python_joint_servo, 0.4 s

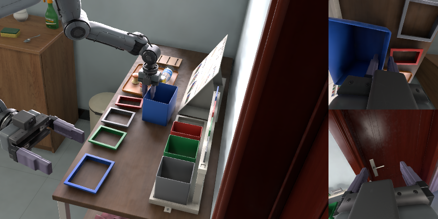R joints -33 19 -12 135 21 -12 6, 438 -246 1286, 100 0 -4, 0 -100 0, 94. L joints -9 15 47 65 -41 -64 -91, 227 575 875, 0 0 -100, -99 -15 0, 29. Torso joints 720. Base. Camera 815 -651 1797, -30 75 -59, 90 44 9
right.servo_j([-0.584, 0.337, -0.217, 2.348, 0.366, -0.211, 0.100])
right.gripper.move(0.094)
left.servo_j([-0.158, 0.253, 0.828, 1.136, -0.709, -1.118, -1.581])
left.gripper.move(0.029)
torso.move(0.720)
base.move(0.000, 0.000, 0.000)

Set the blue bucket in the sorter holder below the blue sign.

left.gripper.move(0.003)
